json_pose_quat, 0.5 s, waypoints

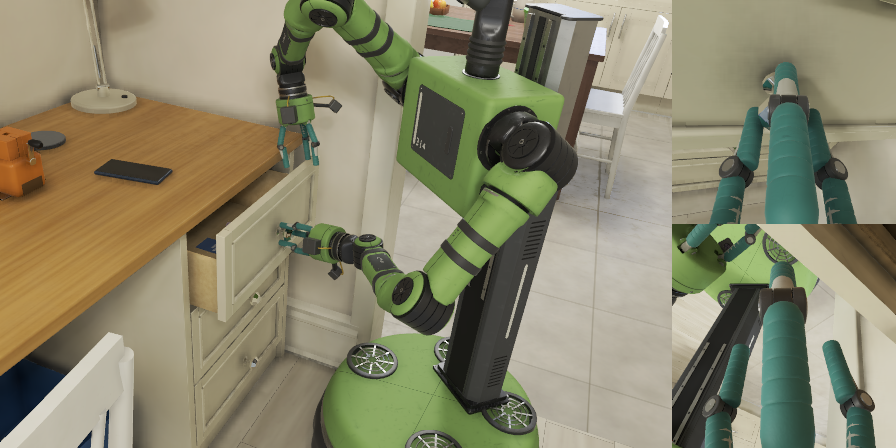R 265 -306 776, -12 24 -96, 41 -87 -27, 67. L 317 -246 620, 48 -85 -21, -54 -47 69, 34. Camera 746 907 1347, -38 -79 -49, -92 39 8
{"right": {"position": [0.265, -0.306, 0.776], "rotation": [0.132, -0.967, -0.215, 0.034], "gripper": 0.067}, "left": {"position": [0.317, -0.246, 0.620], "rotation": [0.502, 0.770, -0.103, 0.381], "gripper": 0.034}}

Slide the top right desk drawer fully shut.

{"right": {"position": [0.266, -0.307, 0.775], "rotation": [0.134, -0.967, -0.215, 0.034]}, "left": {"position": [0.375, -0.304, 0.618], "rotation": [0.499, 0.770, -0.102, 0.383], "gripper": 0.000}}
